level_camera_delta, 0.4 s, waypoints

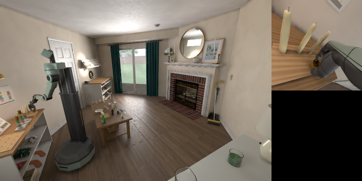R -1759 781 1729, 0 100 0, -98 0 17, 26, tips 20 24 148, 20 87 150, 8 52 89, -14 48 79. Base. Camera 853, -1 29 96, 100 4 0

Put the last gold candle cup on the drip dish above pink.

R500505500500500501499t500501500i500500500m499500500r500500500 B500500500
